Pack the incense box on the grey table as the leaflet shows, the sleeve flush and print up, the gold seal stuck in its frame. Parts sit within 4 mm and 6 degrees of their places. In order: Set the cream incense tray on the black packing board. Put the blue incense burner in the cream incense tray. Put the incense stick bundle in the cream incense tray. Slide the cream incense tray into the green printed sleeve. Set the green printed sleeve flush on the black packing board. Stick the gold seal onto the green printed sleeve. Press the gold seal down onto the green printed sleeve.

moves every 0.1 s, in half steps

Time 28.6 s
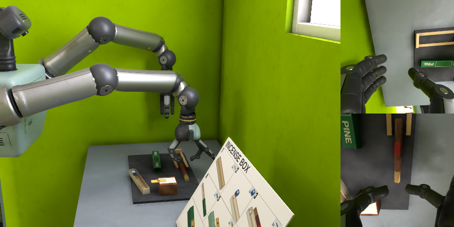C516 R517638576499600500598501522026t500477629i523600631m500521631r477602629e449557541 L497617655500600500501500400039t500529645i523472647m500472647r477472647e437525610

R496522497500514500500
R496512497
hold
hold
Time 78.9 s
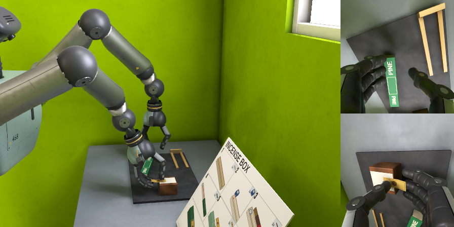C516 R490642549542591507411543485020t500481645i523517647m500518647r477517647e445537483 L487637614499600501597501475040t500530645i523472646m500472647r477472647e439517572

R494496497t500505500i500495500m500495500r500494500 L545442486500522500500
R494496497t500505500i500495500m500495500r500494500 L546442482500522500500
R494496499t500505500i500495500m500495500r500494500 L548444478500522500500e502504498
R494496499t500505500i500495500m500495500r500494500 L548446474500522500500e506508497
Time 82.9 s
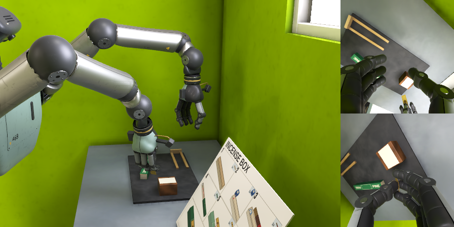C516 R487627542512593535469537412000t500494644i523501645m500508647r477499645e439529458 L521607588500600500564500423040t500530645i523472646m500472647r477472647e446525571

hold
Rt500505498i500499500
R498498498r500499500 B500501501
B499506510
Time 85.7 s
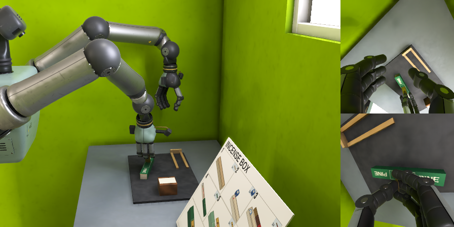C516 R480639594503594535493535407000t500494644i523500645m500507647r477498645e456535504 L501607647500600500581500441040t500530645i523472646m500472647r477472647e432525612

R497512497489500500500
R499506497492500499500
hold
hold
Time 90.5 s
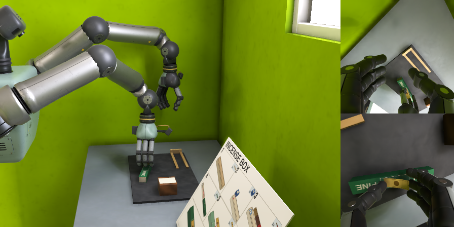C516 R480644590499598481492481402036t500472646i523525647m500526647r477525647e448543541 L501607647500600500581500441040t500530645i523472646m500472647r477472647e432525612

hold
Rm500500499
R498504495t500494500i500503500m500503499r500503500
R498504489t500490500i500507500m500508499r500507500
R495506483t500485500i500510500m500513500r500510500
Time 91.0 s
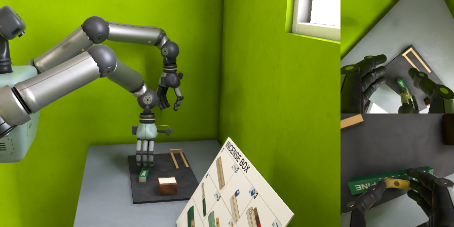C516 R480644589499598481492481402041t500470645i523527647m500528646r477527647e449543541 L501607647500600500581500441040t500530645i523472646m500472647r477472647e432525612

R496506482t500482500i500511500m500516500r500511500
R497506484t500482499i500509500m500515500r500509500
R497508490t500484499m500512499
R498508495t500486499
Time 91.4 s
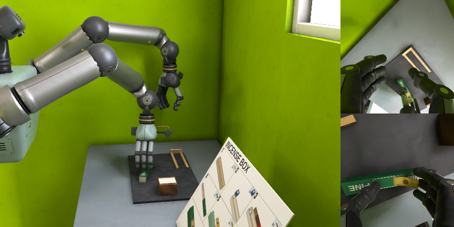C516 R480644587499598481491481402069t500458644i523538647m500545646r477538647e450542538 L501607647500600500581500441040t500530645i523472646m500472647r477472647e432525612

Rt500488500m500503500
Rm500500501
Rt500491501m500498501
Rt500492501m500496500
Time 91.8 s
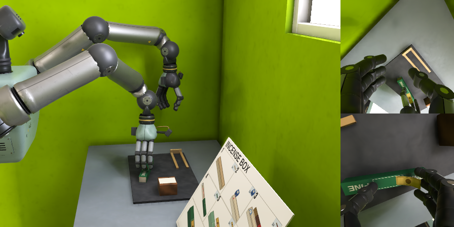C516 R480644587499598482491481402075t500455644i523539647m500548646r477539647e450541537 L501607647500600500581500441040t500530645i523472646m500472647r477472647e432525612

Rt500494501m500495500
Rt500495501m500495500
Rt500496501m500496500
Rt500497501m500496500
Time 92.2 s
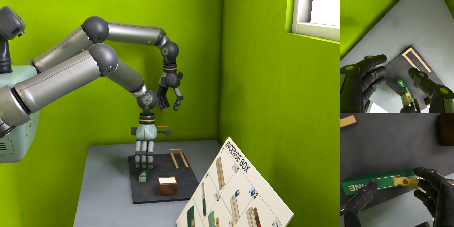C516 R480644587499598482491482402071t500454644i523539647m500542646r477539647e450541537 L501607647500600500581500441040t500530645i523472646m500472647r477472647e432525612

Rt500498502
Rt500499502
hold
Rt500500501
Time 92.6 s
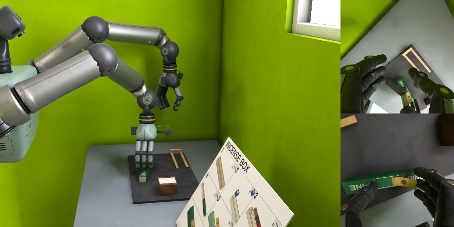C516 R480644587499598482492482402067t500455646i523539647m500540646r477539647e450541537 L501607647500600500581500441040t500530645i523472646m500472647r477472647e432525612

hold
Rt500501500
Rt500497500m500499501
R496506494502498501500t500501500i500496500m500500501r500496500
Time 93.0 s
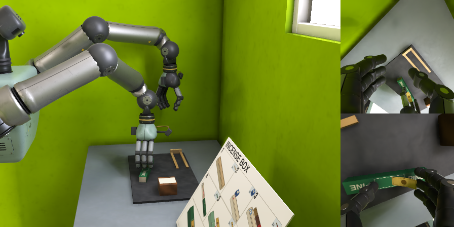C516 R480644587499598483492483402066t500456645i523539647m500540647r477539647e450541537 L501607647500600500581500441040t500530645i523472646m500472647r477472647e432525612

R496498492513498500500t500505500i500493500r500493500
R496494492515500499500t500509500i500490500r500490500
R498490493513502500500t500511499i500488500m500500499r500488500
R496492499508500501500t500512499i500488500r500488500
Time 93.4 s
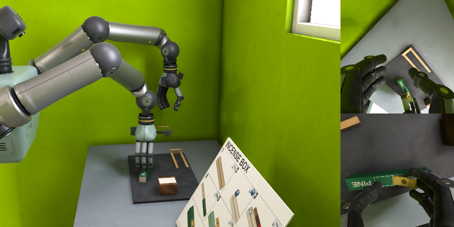C516 R480643586499600493492493401058t500464645i523528647m500540647r477528647e454540528 L501607647500600500581500441040t500530645i523472646m500472647r477472647e432525612

R498498499t500512500i500488500r500488500
R498500499498500499500t500512500i500495500r500495500
R498500499t500512500i500495500r500495500
R497500501498500499500t500502499i500498499m500498500r500499499
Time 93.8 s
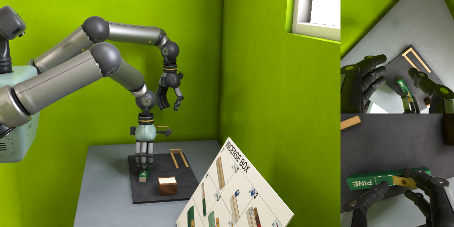C516 R480643587499600492492492401045t500477645i523519647m500540646r477519647e454540527 L501607647500600500581500441040t500530645i523472646m500472647r477472647e432525612

R499500502496500501500t500508497i500494498m500493500r500494498
R499500502496500501500t500516492i500490496m500487499r500490496
R499500504496500501500t500523489i500487495m500485498r500487495
R497498501496500501500t500518491
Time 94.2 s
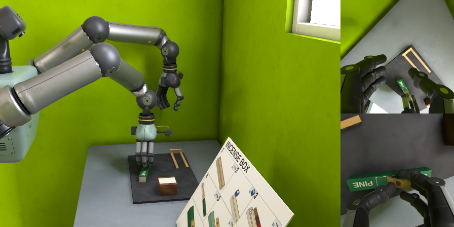C516 R480643588499599489492489401017t500492637i523509642m500527645r477509642e453540531 L501607647500600500581500441040t500530645i523472646m500472647r477472647e432525612

R497498501496500499500t500515494i500489497m500488497r500489497
R500498500496500499500t500508498i500492499m500491498r500492499
R500498500496500501500t500502502i500495501m500495500r500495501
R498498499496500501500t500496505i500499502m500500501r500499502
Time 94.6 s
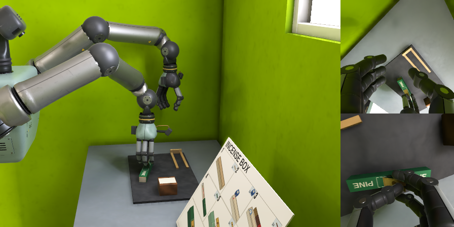C516 R480643588499599486492485401000t500501635i523500642m500518644r477501642e451541534 L501607647500600500581500441040t500530645i523472646m500472647r477472647e432525612

Rt500492507i500502503m500503502r500501503
R499500497498500499500t500488507i500504503m500505502r500504503
Rt500490506i500503503r500503503
hold
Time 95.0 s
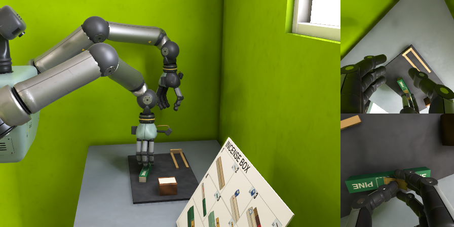C516 R480643588499599484492484402014t500491643i523504645m500522646r477504645e450541536 L501607647500600500581500441040t500530645i523472646m500472647r477472647e432525612

Rt500490503i500513502m500493501r500513502
Ri500513501m500492501
Rt500493501m500492501
Rm500495500r500505500
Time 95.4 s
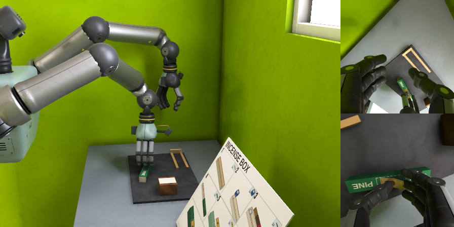C516 R480643588499599484492484402015t500483645i523516647m500515647r477515647e450541536 L501607647500600500581500441040t500530645i523472646m500472647r477472647e432525612

Rm500497500
hold
Rm500500501
Rm500501500
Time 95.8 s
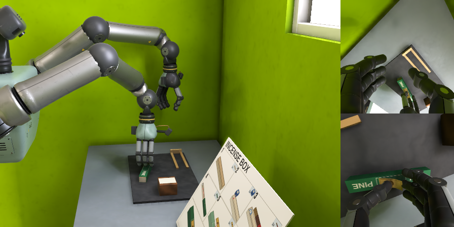C516 R480643588499599484492484402014t500481645i523517647m500513647r477517647e450541536 L501607647500600500581500441040t500530645i523472646m500472647r477472647e432525612

R498498499m500502500
R497498503
R496500505m500502500
R497502508m500502500
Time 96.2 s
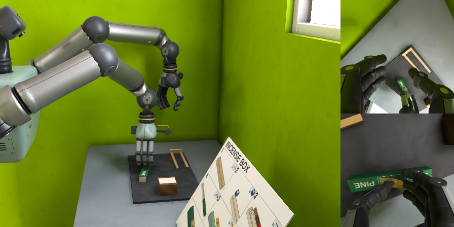C516 R479644589499599484492484402016t500481645i523517647m500515647r477517647e450541537 L501607647500600500581500441040t500530645i523472646m500472647r477472647e432525612

R498502506
Rm500502499
R499500497
hold
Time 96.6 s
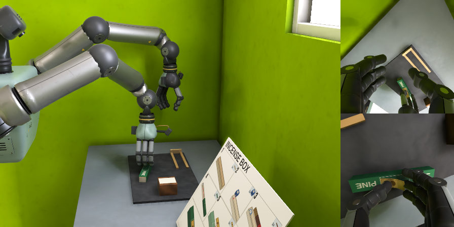C516 R480644590499599484492484402018t500481645i523517647m500517646r477517647e450542538 L501607647500600500581500441040t500530645i523472646m500472647r477472647e432525612

hold
hold
R498498495
R498498493
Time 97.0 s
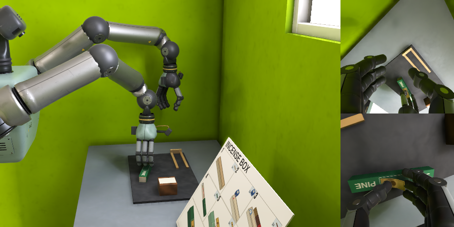C516 R480644589499599484492484402019t500481645i523517647m500518646r477517647e450542538 L501607647500600500581500441040t500530645i523472646m500472647r477472647e432525612

R499500491m500500501
hold
R498500495
Rm500499500
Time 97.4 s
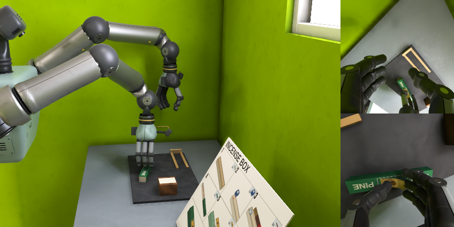C516 R480644589499599484492484402019t500481645i523517647m500518647r477517647e450542537 L501607647500600500581500441040t500530645i523472646m500472647r477472647e432525612

R499498497
hold
hold
R499502497
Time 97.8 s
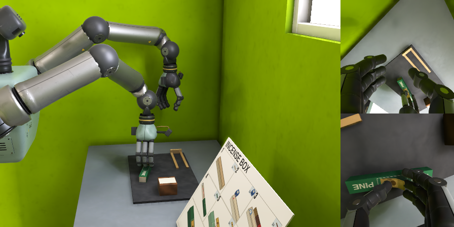C516 R480644589499599484492484402018t500481645i523517647m500517647r477517647e451542537 L501607647500600500581500441040t500530645i523472646m500472647r477472647e432525612

R499504497
R499506497
R499508497m500499499
hold
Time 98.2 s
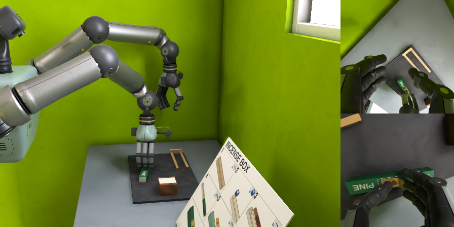C516 R480645589499599485492485402016t500483644i523517647m500517647r477517647e451542537 L501607647500600500581500441040t500530645i523472646m500472647r477472647e432525612

hold
Rt500499500i500510500m500510500r500510500
Rt500499500i500511501m500512501r500511501
Rt500499500i500511500m500513501r500512500
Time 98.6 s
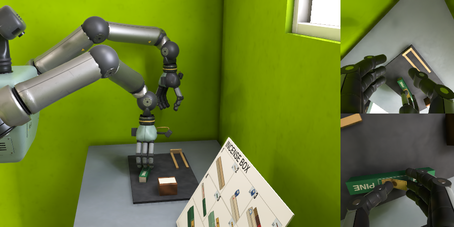C516 R480645589499599485492485402021t500484643i523525647m500523646r477525647e451542537 L501607647500600500581500441040t500530645i523472646m500472647r477472647e432525612

Ri500512500m500515501r500512500
Ri500512500m500516502r500512500
Rt500497501i500512499m500516501r500512499
Rm500511499
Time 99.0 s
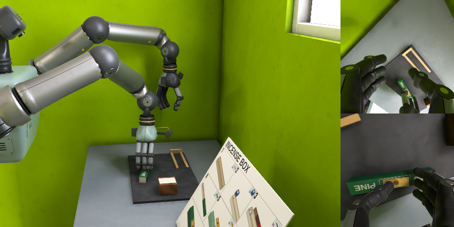C516 R480645588499599484492484402037t500485643i523538647m500539648r477538647e451543537 L501607647500600500581500441040t500530645i523472646m500472647r477472647e432525612

Rm500504499r500504500
Rm500500499
hold
Rm500498500
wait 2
R496496499
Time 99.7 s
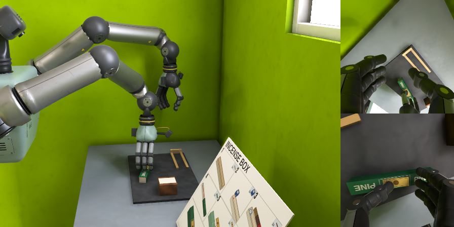C516 R480645588499599484492484402038t500485642i523541646m500540647r477541647e451543537 L501607647500600500581500441040t500530645i523472646m500472647r477472647e432525612

R497490497
R498488493t500499501
R498490487
R496496482
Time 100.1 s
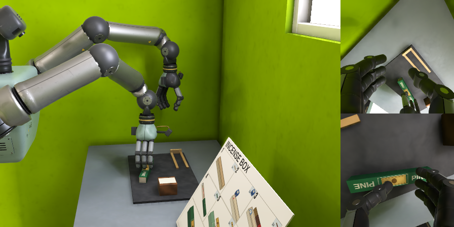C516 R480644587499599484492484402040t500483644i523541646m500540647r477541647e451541535 L501607647500600500581500441040t500530645i523472646m500472647r477472647e432525612

R496504482m500501500
R498508489
R498510495
R499508497
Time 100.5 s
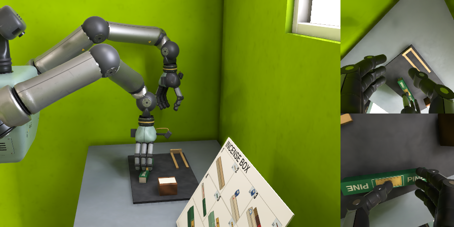C516 R479645585499599484492484402040t500483643i523541646m500541647r477541647e452541533 L501607647500600500581500441040t500530645i523472646m500472647r477472647e432525612

R499508497
hold
hold
R499492496504500501500t500497502i500498500m500498500r500498500
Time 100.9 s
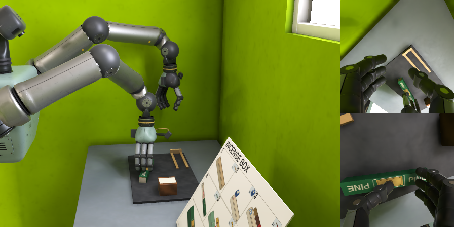C516 R479645585499599485492485401039t500484643i523541646m500541647r477541647e452542533 L501607647500600500581500441040t500530645i523472646m500472647r477472647e432525612

R500478494506500500500i500495501m500495500r500495500
R500476500511500498500i500491501m500491500r500492500
R500484506513500498500i500489500m500489500r500489500
R497494508511500500500i500488500m500488500r500488500
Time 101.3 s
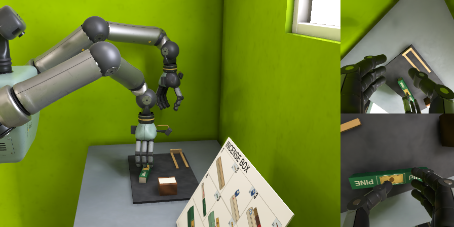C516 R480642586500600493492493401032t500482645i523532647m500532647r477532647e454539527 L501607647500600500581500441040t500530645i523472646m500472647r477472647e432525612

R497500508509500499500i500488500m500488500r500488500
R498502506506500500500i500488500m500488500r500488500
R501504504t500502499i500499499m500498499r500499499
R499508502t500510496i500496498m500496498r500496498
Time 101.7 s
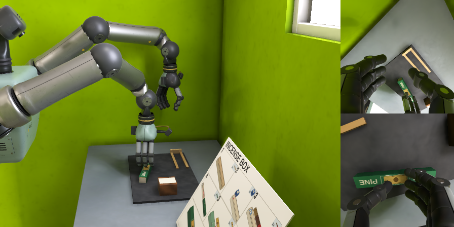C516 R480643588500600497492497400021t500482644i523522646m500521647r477522646e455540525 L501607647500600500581500441040t500530645i523472646m500472647r477472647e432525612

R498512499t500499501i500497500m500497500r500497500
R498512499t500498501
R498510499t500495502i500497501m500497501r500497501
R497508497t500502499i500499499m500498499r500499499
